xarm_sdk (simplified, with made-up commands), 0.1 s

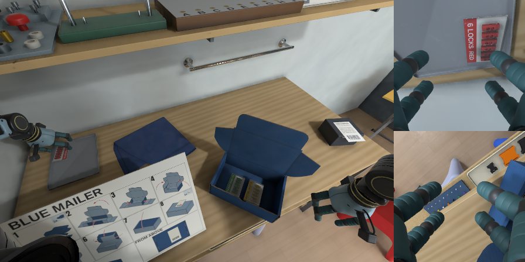R 360 -301 976, 0 0 -100, 1 100 0, 35, tips 19 -25 131, 19 25 131, -19 26 131, -19 -25 131. L 419 679 907, 34 13 -93, -38 92 -1, 61, tips 19 38 131, 19 -38 131, -19 -38 131, -19 38 131. Base. Camera 129 20 1497, 64 15 -75, 24 -97 0
right.set_servo_cartesian([360.0, -300.8, 975.9, 179.9, 0.2, 179.5])
right.set_gripper_position(264)
right.move_thumb(18.7, -25.4, 131.4)
right.move_index(18.6, 25.4, 131.1)
right.move_middle(-18.6, 25.6, 130.8)
right.move_ring(-18.6, -25.3, 131.1)
left.set_servo_cartesian([419.1, 679.4, 907.2, -179.7, 21.5, -157.5])
left.set_gripper_position(461)
left.move_thumb(18.8, 38.3, 130.9)
left.move_index(18.6, -38.5, 131.1)
left.move_middle(-18.6, -37.6, 130.6)
left.move_ring(-18.6, 37.7, 131.3)
base.move(0.0, 0.0, 0.0)

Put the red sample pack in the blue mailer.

right.set_servo_cartesian([359.9, -300.6, 975.9, 180.0, 0.2, 179.5])
right.set_gripper_position(259)
right.move_thumb(18.8, -24.6, 130.8)
right.move_index(18.6, 25.1, 130.8)
right.move_middle(-18.6, 25.9, 130.8)
right.move_ring(-18.6, -25.6, 131.2)
left.set_servo_cartesian([410.8, 716.8, 907.2, -179.9, 25.8, -151.8])
left.set_gripper_position(455)
left.move_thumb(18.8, 38.8, 130.9)
left.move_index(18.6, -37.9, 131.1)
left.move_middle(-18.6, -37.9, 130.6)
left.move_ring(-18.6, 37.2, 130.8)
